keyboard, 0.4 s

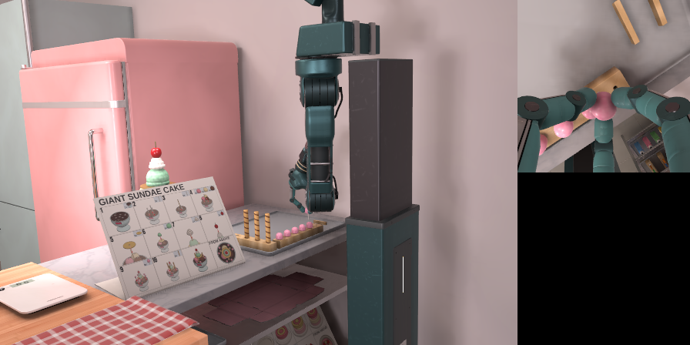R 161 462 1924, 16 97 18, 96 -12 -24, 19, tips 0 -17 153, 15 8 153, -17 10 152. Base. Camera 563, -1 16 99, 100 4 0

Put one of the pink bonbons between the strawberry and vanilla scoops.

> a81 r34 s15 i1 q7 j1 x15
